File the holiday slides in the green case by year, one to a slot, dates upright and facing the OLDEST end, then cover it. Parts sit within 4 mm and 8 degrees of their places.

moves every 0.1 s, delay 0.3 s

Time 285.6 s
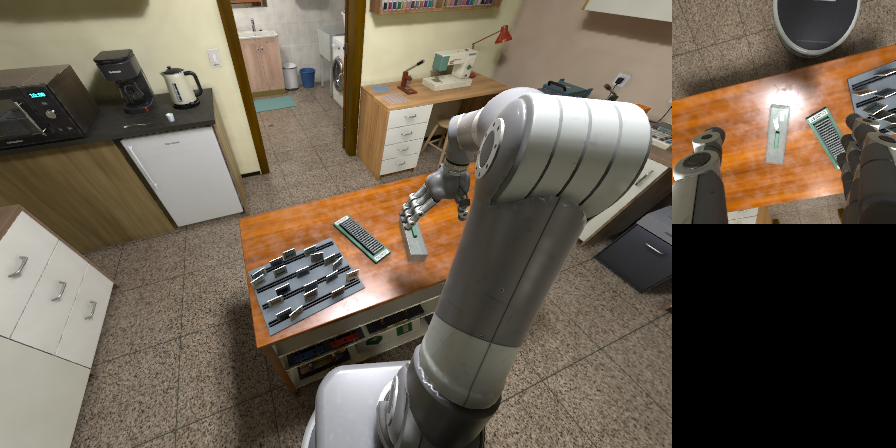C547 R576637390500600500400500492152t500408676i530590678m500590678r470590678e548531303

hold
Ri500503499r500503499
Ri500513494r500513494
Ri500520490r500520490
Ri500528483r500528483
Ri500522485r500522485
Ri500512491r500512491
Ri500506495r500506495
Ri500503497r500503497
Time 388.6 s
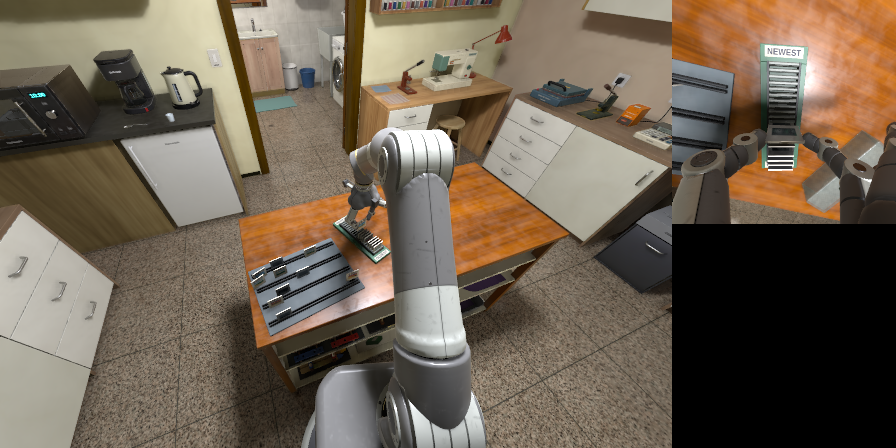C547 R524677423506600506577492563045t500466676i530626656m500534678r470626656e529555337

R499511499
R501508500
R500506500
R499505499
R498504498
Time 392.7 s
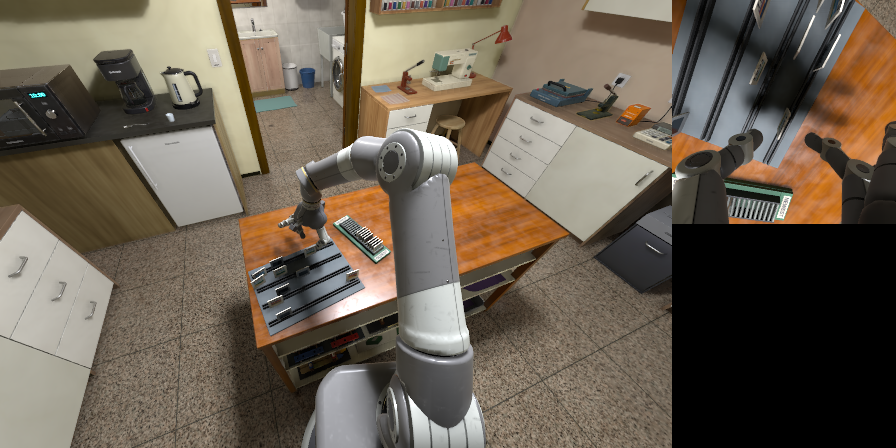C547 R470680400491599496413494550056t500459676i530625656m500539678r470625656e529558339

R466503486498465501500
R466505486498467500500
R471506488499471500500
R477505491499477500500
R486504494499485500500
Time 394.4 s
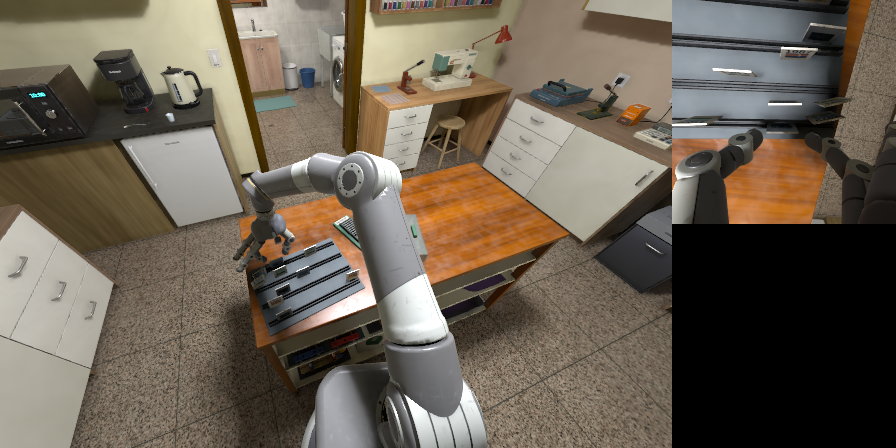C547 R442684388499599486412493453056t500459676i530625656m500539678r470625656e513571345

R501512501
R500509500
R500507500
R500504500
R500502500
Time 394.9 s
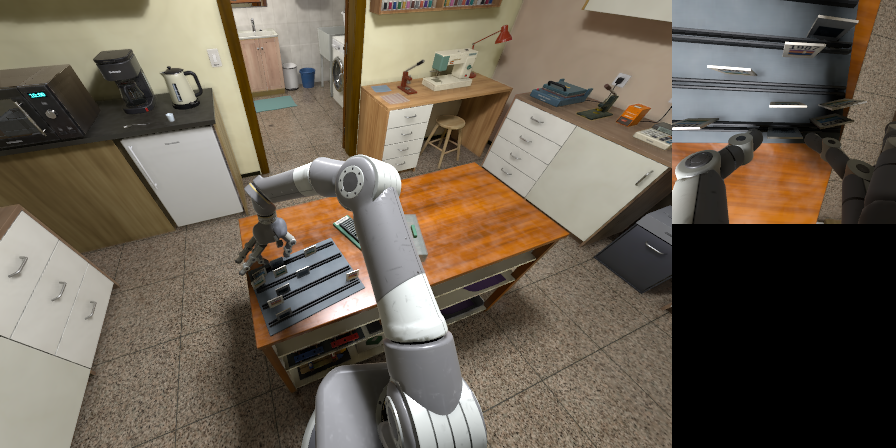C547 R442689388500599486412493452056t500459676i530625656m500539678r470625656e514574347

hold
hold
hold
Rt500506500i500501499m500494500r500501499
hold
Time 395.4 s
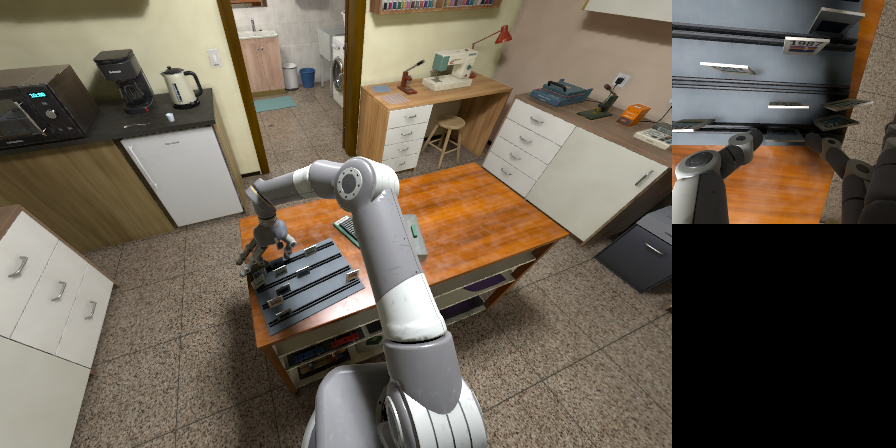C547 R442691388500599486412493452056t500459676i530625656m500539678r470625656e513575348

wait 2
Rt500504500m500496500
Rt500505501m500494500
Rt500506500m500492499
Rt500506500m500490499
Rt500506499m500489498
Rt500506498m500488497
hold
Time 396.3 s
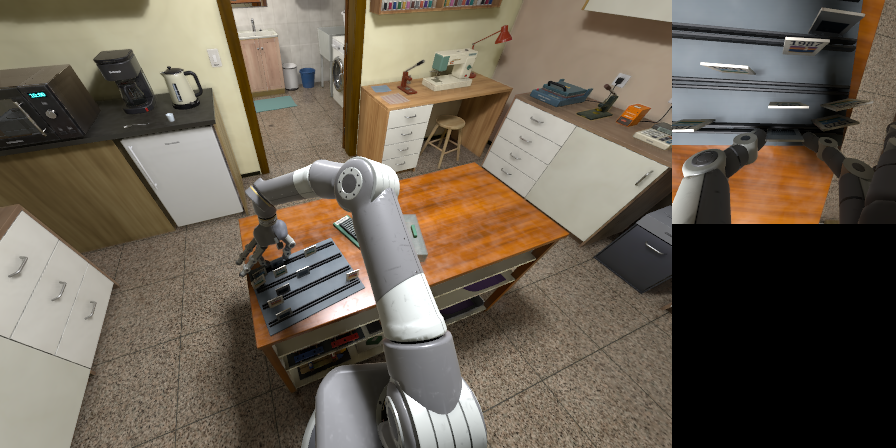C547 R442691388500599486412493452045t500465676i530626656m500533679r470626656e513575348

hold
R500496500
R500491500
R501481500
R501471500
R501466500500501500500
R502469501500503500500
R507478503499507500500
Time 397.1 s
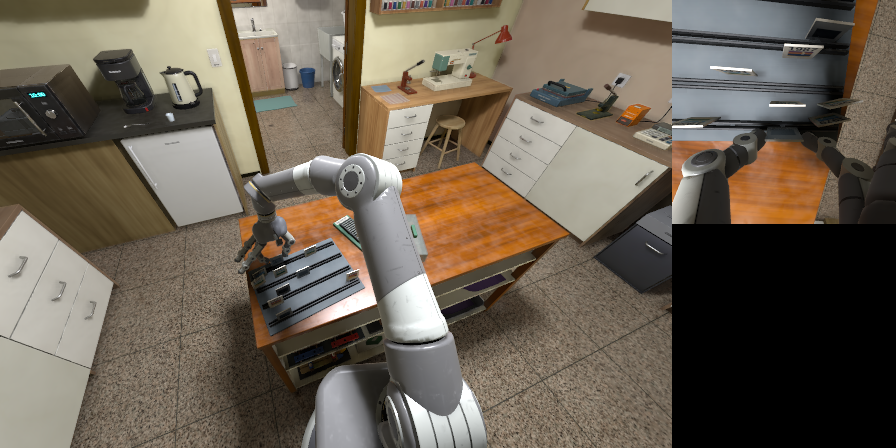C547 R442683388499599486412493452045t500465676i530626656m500533679r470626656e515571345

R513487506499513500500
R521495509500521500500
R526499511500527500500
R531500514500531500500
R533500515500533500500
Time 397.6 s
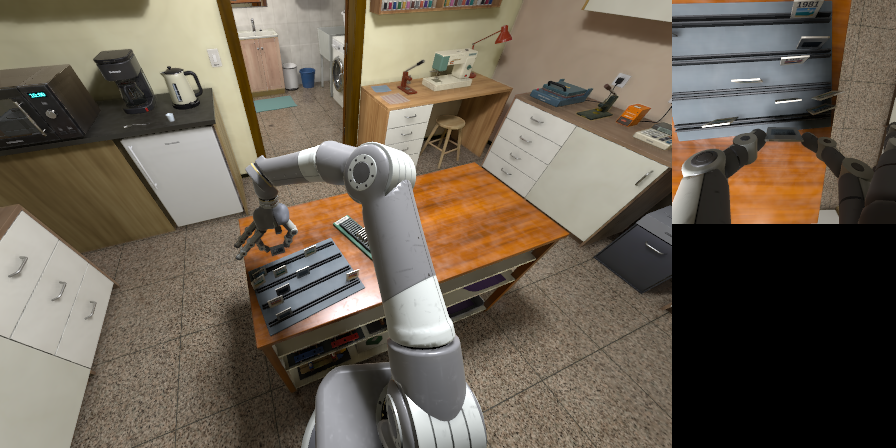C547 R448673390496599486404493472045t500465676i530626655m500533679r470626656e520563342

R533500514500534500500
R533500514500534500500
R533500515500534500500
R534500515500534500500e516492494
R533499514500534500500
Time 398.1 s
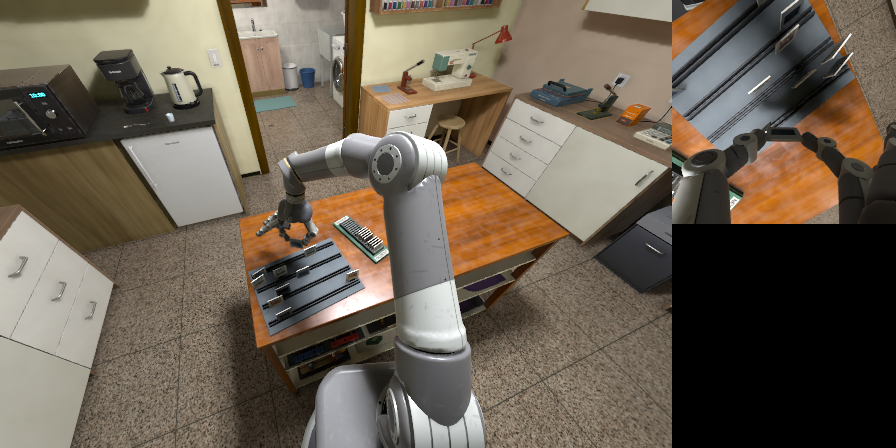C547 R465673399489599491407493535045t500465676i530626655m500533679r470626656e530557339

R533500514500533500500
R532500514500533500500
R532500514500534500500
R533500514500534500500
R533500514500534500500
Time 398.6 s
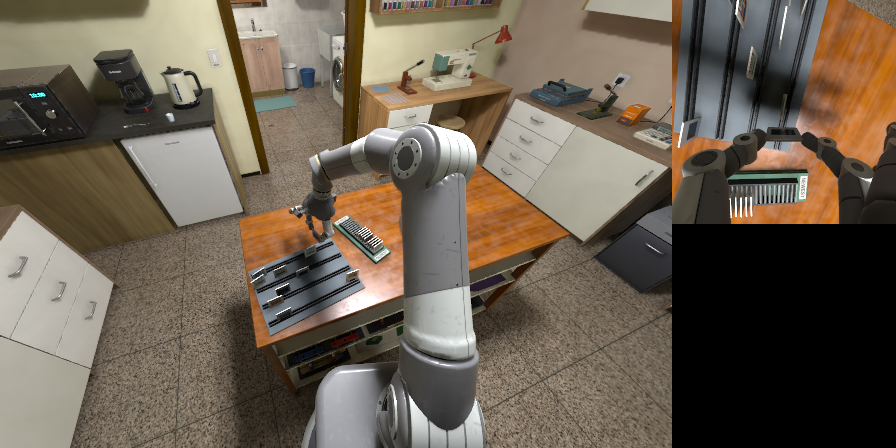C547 R484673407486599500448493585045t500465676i530626655m500533679r470626656e536552335

R532500514500534500500
R532499515500534499500
R532500515500534499500
R531502514500534500500
R531503514500533500500
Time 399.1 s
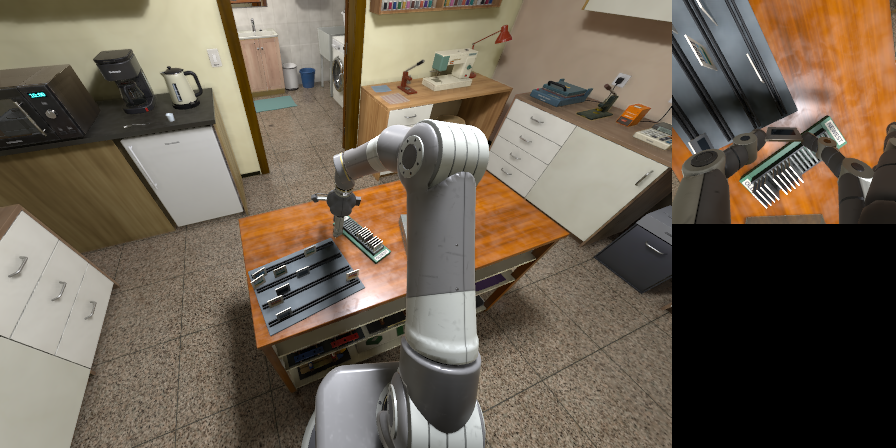C547 R502673415489599508512493599045t500465676i530626655m500533679r470626656e537549332

R530503513500531499500
R525504512500527499500
R520504510501521500500
R513503506501513500500
R507501502500507499500
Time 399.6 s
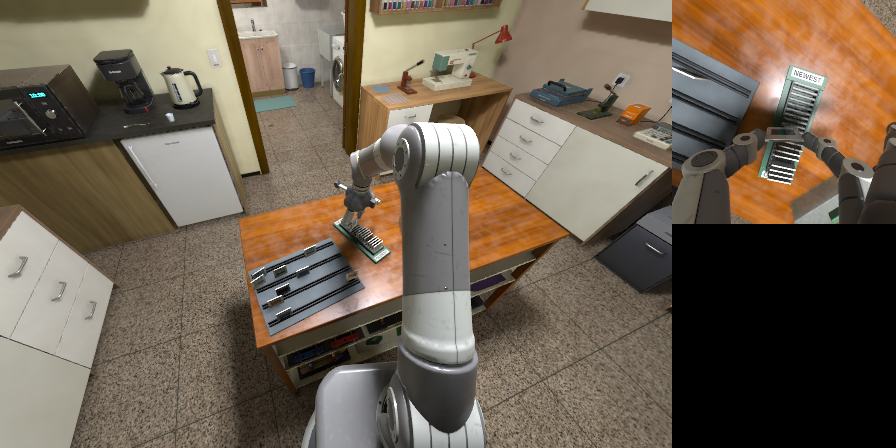C547 R519674423496599513567494574045t500465676i530626655m500533679r470626656e534551333

R502501501500503499500
R500502500
R500502500
R500502500
hold
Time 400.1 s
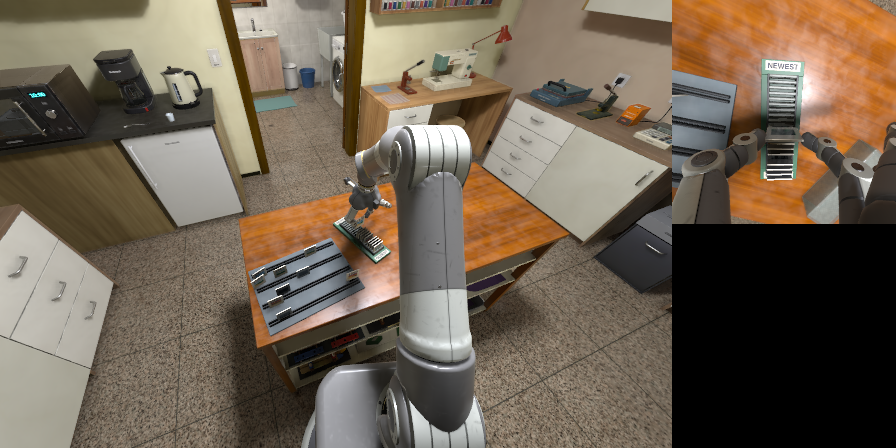C547 R523675425498599514577493563045t500465676i530626655m500533679r470626656e533552334

hold
hold
R500502499502501498500
R500506498503501496500
R498510497504500495500
R497514497505500495500
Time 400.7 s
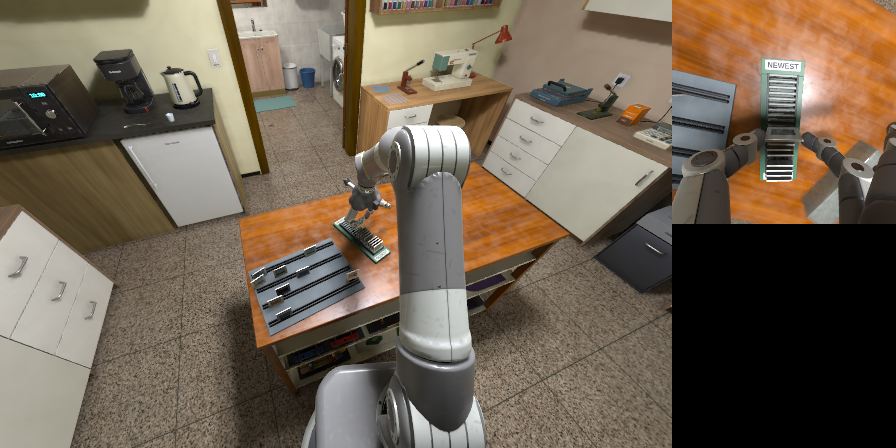C547 R523676425498599514577492563045t500465676i530626655m500533679r470626656e532552334

R498514498
R499511499501500498500
R501508500
R500505500
R499504499
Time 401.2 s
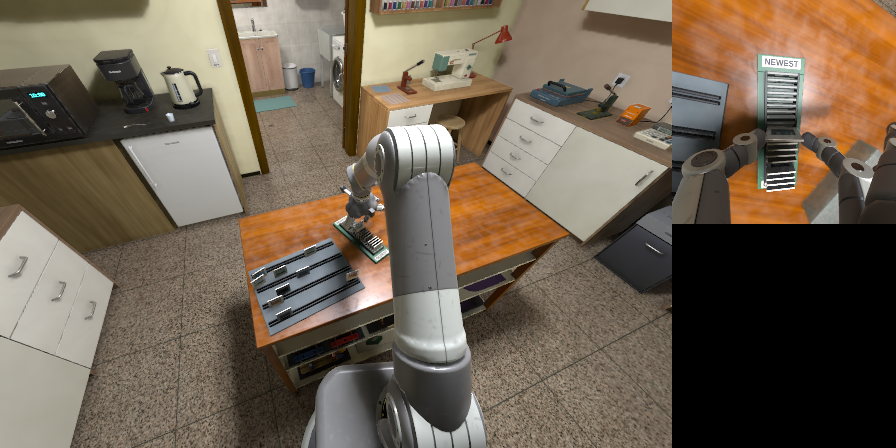C547 R522682424505598520577483562045t500465676i530626655m500533679r470626656e527552334

R498504498500500501500
R499505499499500502500
R501506501498500503500
R503508502496500505500
R504510503495500506500
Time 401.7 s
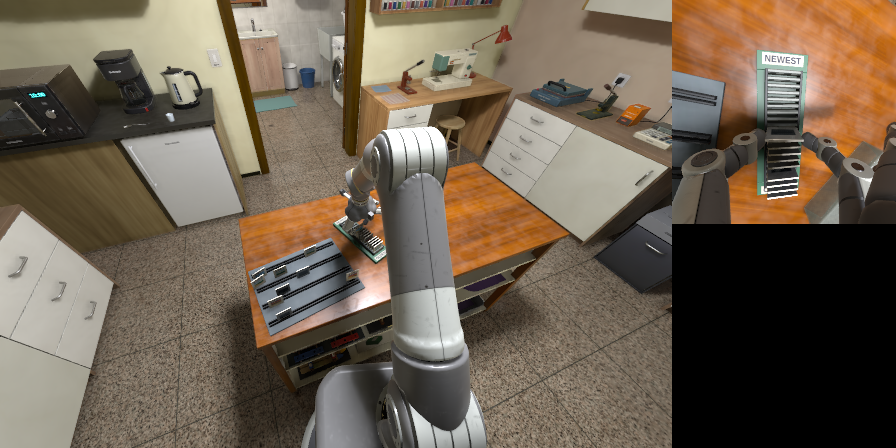C547 R522685424505598520577483562045t500465676i530626656m500533679r470626656e527554336

R503508503497500505500
R501505501e511505505
R500501500499500501500e506502502
Re501501501
R500500500500500500500
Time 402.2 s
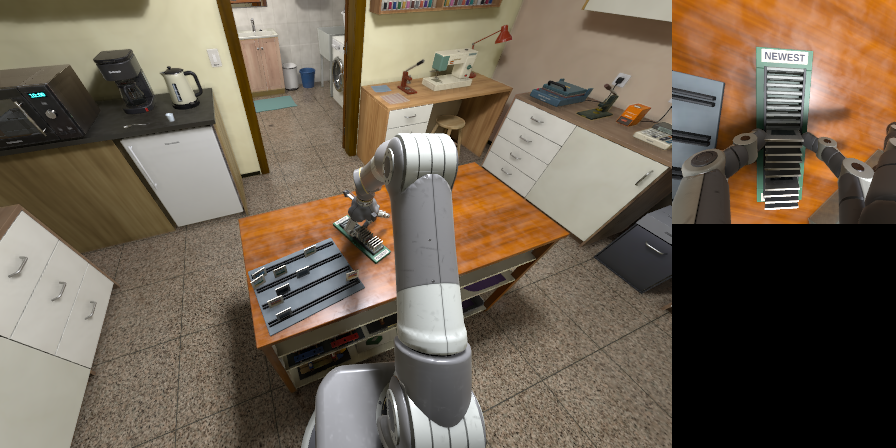C547 R523690425498599514578493563045t500465676i530626655m500533679r470626656e534558340

R500500500
Rt500501500m500499500
Rt500501500m500499500
R500499500t500499500m500501500
R500497499t500498500m500501500
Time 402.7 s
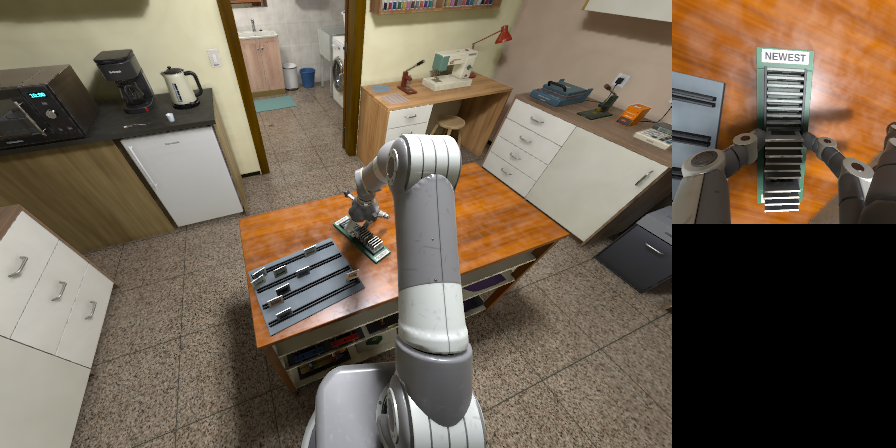C547 R523690425497599514578494563045t500465676i530626656m500533679r470626656e534558340

R500494500t500497500m500503500
R500487500t500496500m500504500
R500482500t500496500i500499501r500499501
R497481498m500502499
R493485495
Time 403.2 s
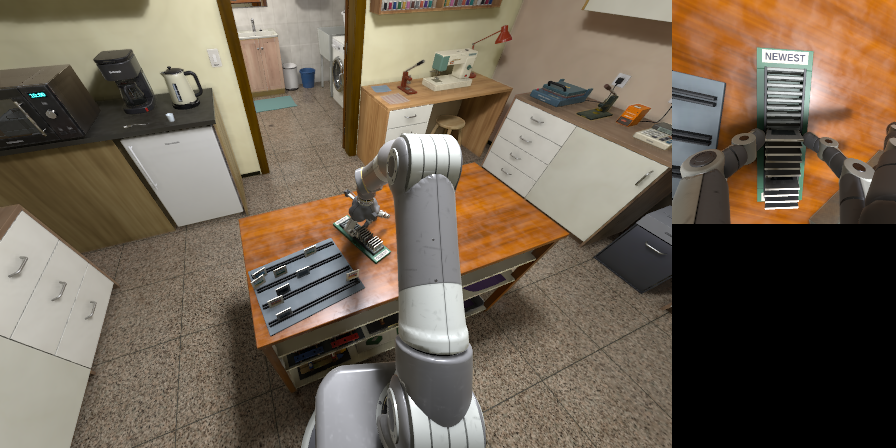C547 R523688425497599514578494563051t500462676i530626656m500536679r470626656e534557339

R484490490499499499500
R475496484
R465499479
R459500475499499499500
R456499473498499499500
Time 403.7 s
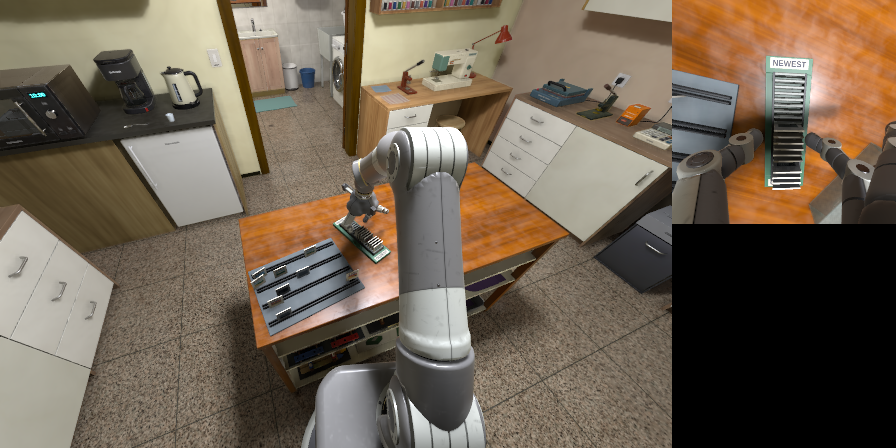C547 R517680421498599513577493563056t500459676i530625656m500539678r470625656e530552334

R455500473498499499500
R455500473498499499500
R455500473498499499500e480497490
R456500473e481498490
R456500473498499499500e479498490
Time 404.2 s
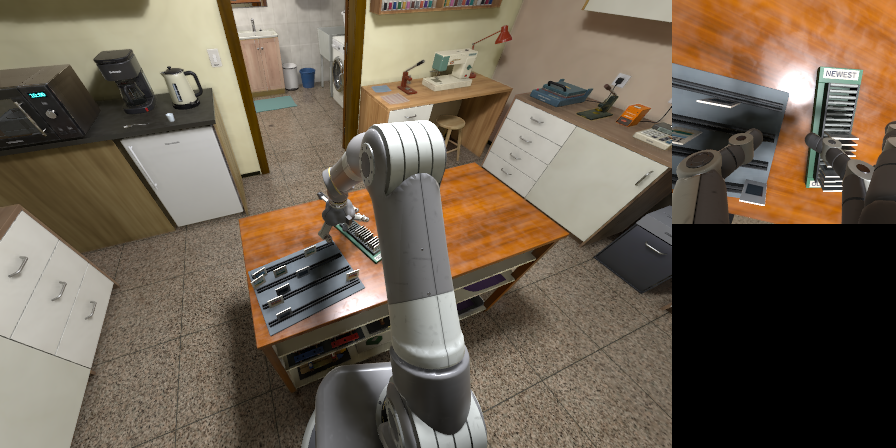C547 R494680407499599511576493565057t500459676i530625656m500539678r470625656e518547327

R455500473e478499490
R455500473499499499500e478500490
R456500473498499499500
R456500473498499499500
R455501473499499499500
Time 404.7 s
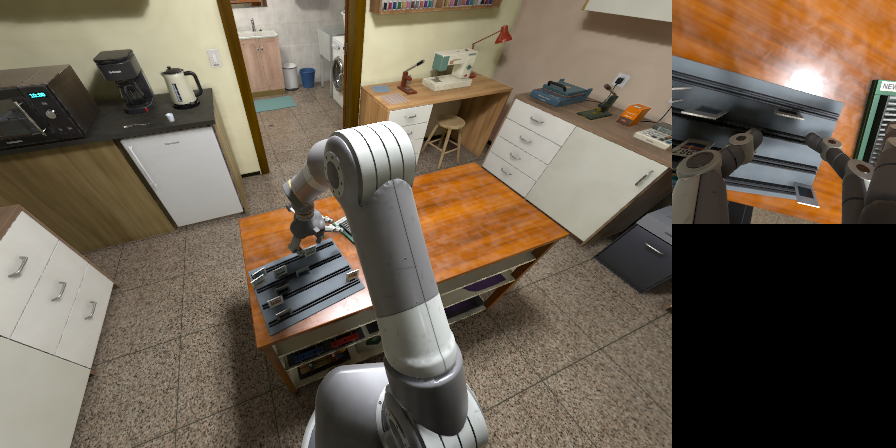C547 R470680392501600509575493566057t500459676i530625656m500539678r470625656e506546321

R455502472499499499500
R457504473498499499500
R458505475
R464505478499499500500
R472505482
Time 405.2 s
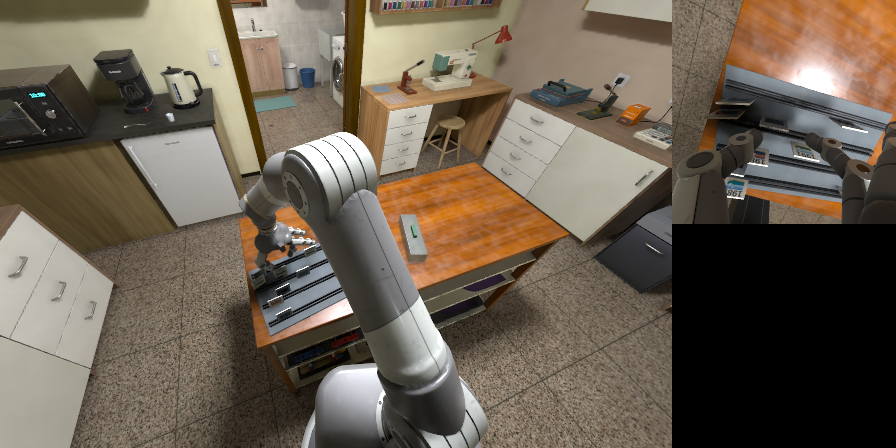C547 R445681376504600506574493567057t500459676i530625656m500539678r470625656e493549316

R482503490
R491502495499500500500
R497502498
hold
hold
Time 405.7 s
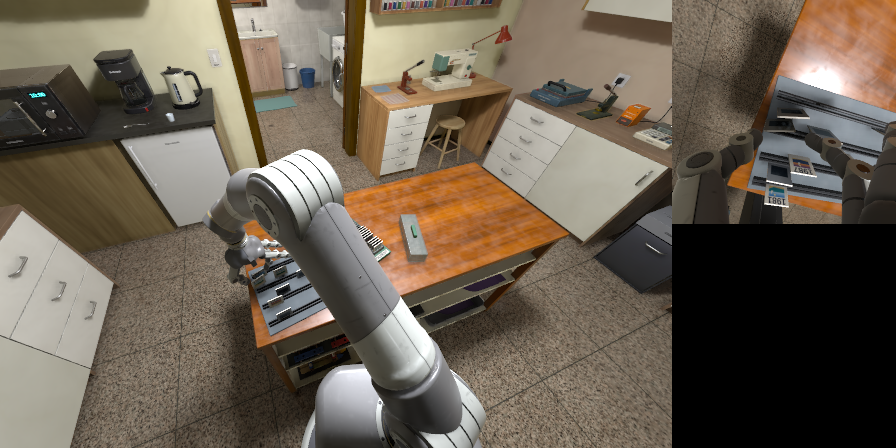C547 R429683366504600505573494568057t500459676i530625656m500539678r470625656e485553314

R501500500
hold
R500500500
hold
R500502500
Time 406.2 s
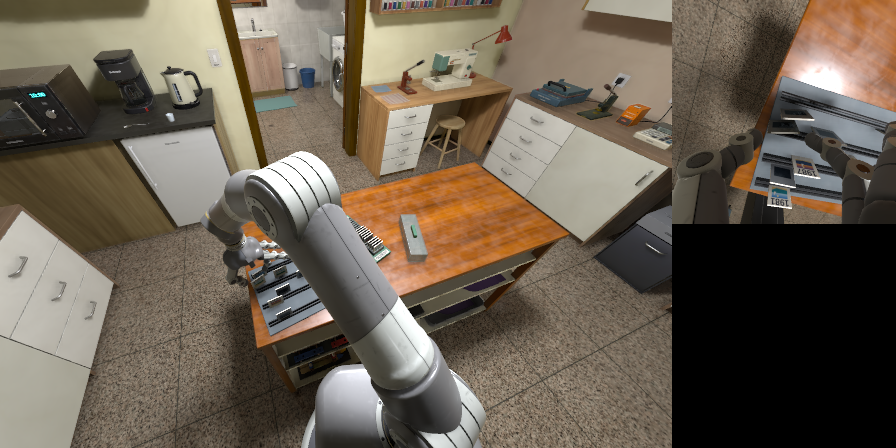C547 R429684366504600504573494568057t500459676i530625656m500539678r470625656e485553314

R501505500
R502510500
R502512500500499500500
R501512500
R500510499
R500506500
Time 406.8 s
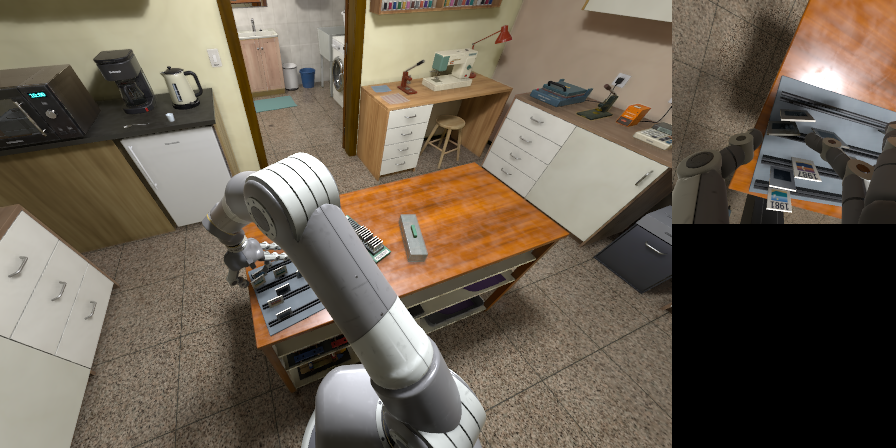C547 R429687366504600504573494568057t500459676i530625656m500539678r470625656e484555315

R500504500
hold
hold
hold
Rt500506499i500501499m500494500r500501499
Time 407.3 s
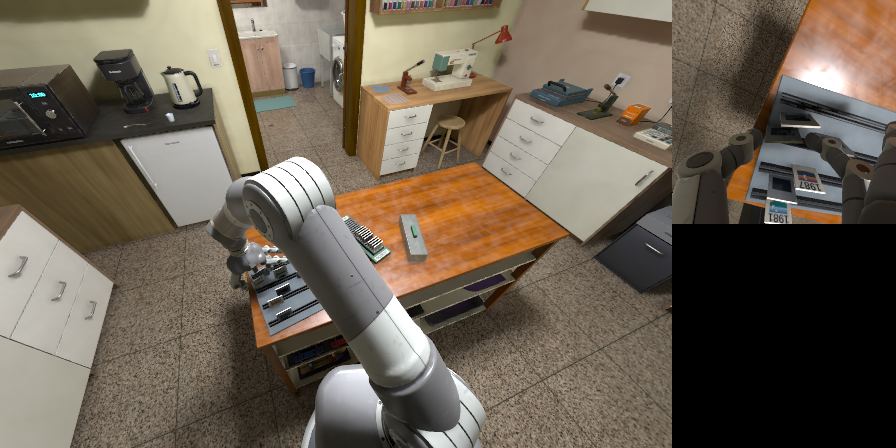C547 R429691366504600504572494569057t500459676i530625656m500539678r470625656e483556316

hold
hold
Rt500503500
Rt500504500m500496500
Rt500505500m500494500
Rt500506501m500493500
